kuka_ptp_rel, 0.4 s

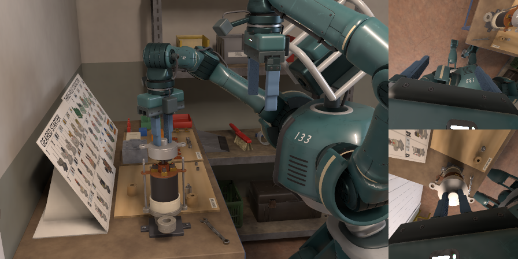R joints 124 20 -95 82 -59 101 -59, 440 -58 253, -1 0 -100, -83 -56 0, 23. L joints 170 37 -117 93 -27 114 -125, 263 187 417, 0 0 -100, 0 -100 0, 110. Torso joints 256. Base. Camera 502 987 625, -13 -94 -32, -99 14 -1

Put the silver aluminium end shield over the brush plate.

R: PTP_REL {A1 -1.76, A2 0.83, A3 -0.35, A4 2.55, A5 -1.40, A6 -2.13, A7 -0.02}
R: GRIP(15.8)
L: PTP_REL {A1 -0.02, A2 -0.05, A3 0.00, A4 -0.02, A5 0.01, A6 -0.01, A7 0.00}
